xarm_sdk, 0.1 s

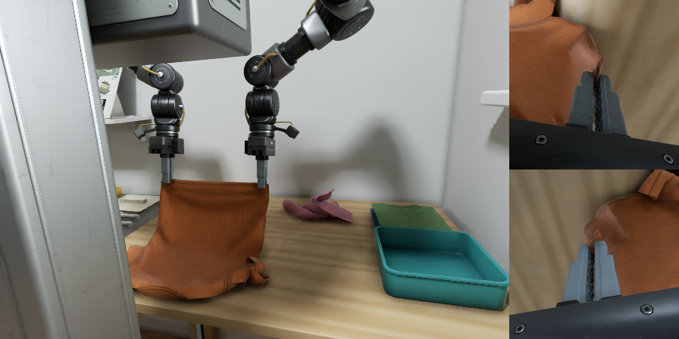R 420 -103 170, -21 0 -98, -98 0 21, 4. L 422 181 174, -20 0 -98, 98 0 -20, 4. Base. Camera -292 -298 388, 93 28 -24, 28 -96 -5
right.set_servo_cartesian([420.2, -103.1, 170.3, 167.8, -0.2, -89.7])
right.set_gripper_position(33)
left.set_servo_cartesian([421.8, 181.5, 173.6, -168.3, 0.1, 89.9])
left.set_gripper_position(34)
base.move(0.0, 0.0, 0.0)

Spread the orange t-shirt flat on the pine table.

right.set_servo_cartesian([414.0, -103.1, 170.1, 167.7, -0.2, -89.7])
right.set_gripper_position(49)
left.set_servo_cartesian([415.6, 181.4, 173.4, -168.3, 0.0, 89.9])
left.set_gripper_position(50)
base.move(6.5, 0.0, 0.0)
